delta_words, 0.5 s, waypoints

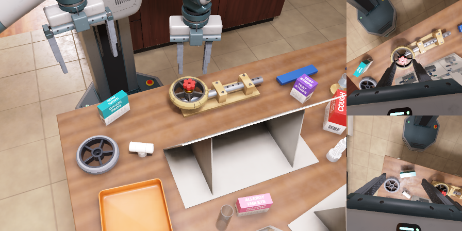R -226 569 612, 0 100 0, 89 0 46, 128. L 55 631 639, 0 100 0, 100 0 2, 58. Camera 806, 0 80 60, 100 0 0

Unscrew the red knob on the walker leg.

R right 0 tipaway 0 L left 8 down 62 near 4 cw 10
